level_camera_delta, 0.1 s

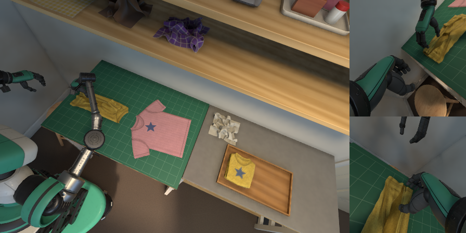R -472 931 640, -1 100 -1, -90 0 44, 63, tips 15 8 125, 21 86 126, 4 86 126, -13 86 122, -28 89 109. L -686 871 624, 10 99 10, -65 14 -75, 39, tips 15 -20 124, 21 -74 125, 4 -74 126, -12 -75 122, -28 -77 109. Base. Camera 1007, 10 87 48, 99 -12 0

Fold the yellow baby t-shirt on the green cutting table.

R491512504500494500501t500500500i500500500m500500500r500500500l500500500 L490499492501502498501t500500500i500500500m500500500r500500500l500500500 B500500500
